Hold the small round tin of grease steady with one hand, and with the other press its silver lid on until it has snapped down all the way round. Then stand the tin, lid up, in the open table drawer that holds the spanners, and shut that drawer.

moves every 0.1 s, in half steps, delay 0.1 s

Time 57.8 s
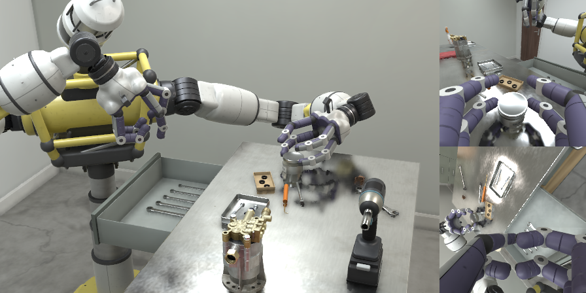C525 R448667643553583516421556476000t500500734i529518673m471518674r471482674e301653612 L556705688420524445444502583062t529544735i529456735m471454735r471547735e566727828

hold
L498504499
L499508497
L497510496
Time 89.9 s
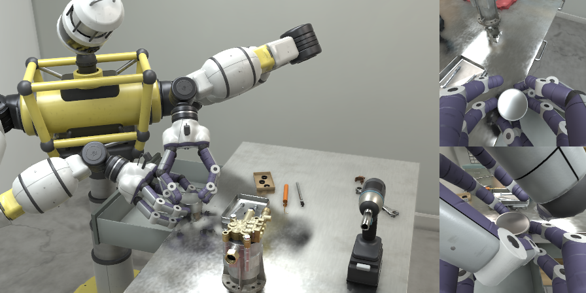C525 R467726628585542469466500406066t529454735i529545735m471530731r471470731e290730616 L471711622507576436401500490047t529539732i529467731m471453734r471548733e566624733

hold
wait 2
Rt500490500i500508500m500519502r500481502 L500504500
Rt500483499i500515499m500526502r500474502 L500502500
R501502498t500481499i500518499m500524502r500476502
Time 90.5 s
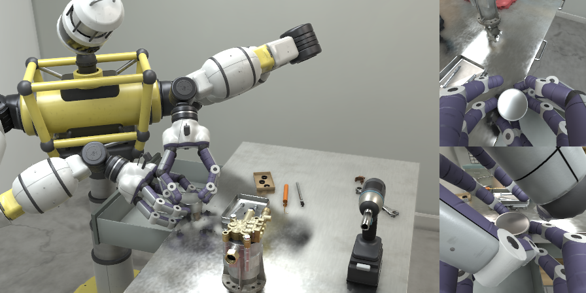C525 R467726628586542469466500406079t529445735i529550734m471545733r471455733e290730616 L471711622507577436401500490047t529539732i529467731m471453734r471548733e566624733

R501500498t500486499i500516499m500513501r500487501 L501502498
Rt500500501i500511500m500507501r500494501
R500498500t500506501i500507501m500505502
R495498502i500501501m500505501 L504500497
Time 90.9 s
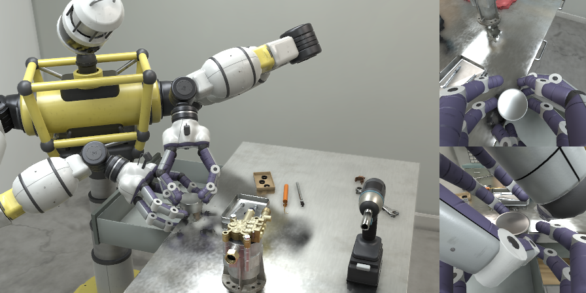C525 R467726628585542469466500406104t529435734i529565733m471556734r471442734e290729616 L471711622507577436401500490047t529539732i529467731m471453734r471548733e566624733

R486496504t500504500i500496501m500504501 L508498498
R472492510i500493500m500501500 L517492493500504500500
R457488517i500494500m500499500 L525484491500508500500
R444482524i500496500 L532478488499512502500
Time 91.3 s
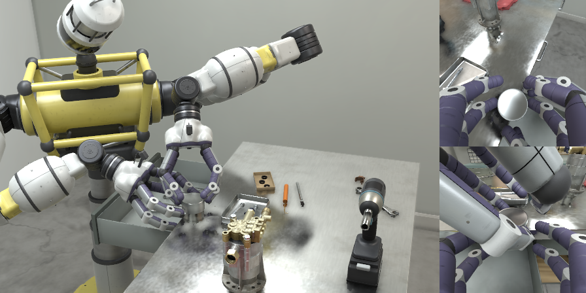C525 R461724630585542469466500406094t529441735i529561734m471560735r471442734e286729616 L474709621505577436400500493047t529539732i529467731m471453734r471548733e569626737

R438480523 L534474487499516502500
R448484520 L529478488500514500500
R463488514 L522484494500510500500e518526526
R480494507 L512492495
